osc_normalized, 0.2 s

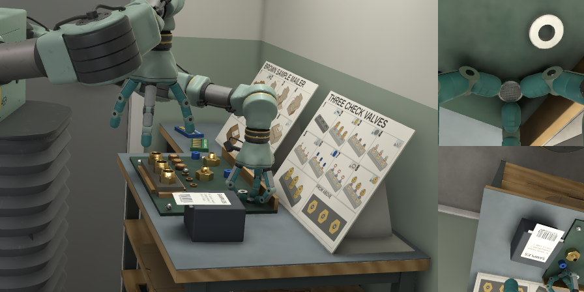R 403 -136 256, 0 0 -100, 0 100 0, 142, tips 0 -82 147, 71 41 147, -71 41 147. L 628 213 13, 0 0 -100, 27 96 0, 21, tips 0 18 132, 16 -9 133, -16 -9 132. Base. Camera 502 -1451 572, 2 97 -25, 100 0 7

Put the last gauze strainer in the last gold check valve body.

[0.000, 0.000, 0.000, 0.000, 0.000, 0.000, -1.00, 0.000, 0.000, 0.000, 0.000, 0.000, 0.000, 0.000, 0.000, 0.000, 0.000, 0.000, 0.000, 0.000, 0.000, 0.000, 0.81, 0.000, -0.008, 0.000, -0.021, 0.009, 0.000, 0.019, 0.009, 0.000, 0.000, 0.000, 0.000]
